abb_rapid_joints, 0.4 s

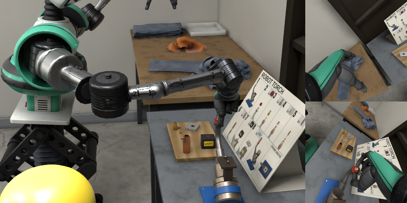R joints 84 58 -75 77 115 -75 -63, 540 -273 217, -1 -1 -100, 21 98 -1, 12, tips 17 28 107, 18 65 108, 6 44 64, -10 42 57, -22 41 52. L joints 66 74 -13 107 79 -104 20, 433 401 463, 0 0 -100, -100 0 0, 96, tips 15 12 123, 21 -106 124, 4 -106 125, -13 -107 122, -28 -104 102. Torso joints 270. Base. Camera 243 -1446 777, 7 92 -38, 100 -9 -2
T_ROB_R: MoveAbsJ [83.5,57.8,-75.1,77.4,114.8,-75.5,-62.6], vmax, fine, tool0;
T_ROB_R: g_MoveTo 11.7;
T_ROB_R: Set_thumb [17.1,27.8,106.7];
T_ROB_R: Set_index [17.8,64.7,107.9];
T_ROB_R: Set_middle [6.3,44.4,64.2];
T_ROB_R: Set_ring [-10.4,41.8,57.1];
T_ROB_R: Set_little [-21.8,41.3,52.0];
T_ROB_L: MoveAbsJ [65.5,74.1,-12.7,106.8,78.9,-104.3,20.5], vmax, fine, tool0;
T_ROB_L: g_MoveTo 96.0;
T_ROB_L: Set_thumb [15.0,12.0,123.1];
T_ROB_L: Set_index [21.1,-105.7,124.2];
T_ROB_L: Set_middle [4.0,-106.2,125.3];
T_ROB_L: Set_ring [-12.5,-106.9,121.5];
T_ROB_L: Set_little [-28.1,-104.4,102.2];
Set_torso [269.5];
Set_base [0.0,0.0,0.0];

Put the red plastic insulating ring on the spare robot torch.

T_ROB_R: MoveAbsJ [85.9,57.4,-78.0,76.3,116.8,-76.2,-65.0], vmax, fine, tool0;
T_ROB_R: g_MoveTo 13.4;
T_ROB_R: Set_thumb [17.1,26.2,106.7];
T_ROB_R: Set_index [17.7,66.1,107.9];
T_ROB_R: Set_middle [6.4,44.5,64.2];
T_ROB_R: Set_ring [-10.6,42.0,56.8];
T_ROB_R: Set_little [-21.4,40.9,52.6];
T_ROB_L: MoveAbsJ [66.1,73.9,-12.8,106.7,78.9,-104.7,20.4], vmax, fine, tool0;
Set_torso [268.1];
Set_base [0.1,0.2,0.0];
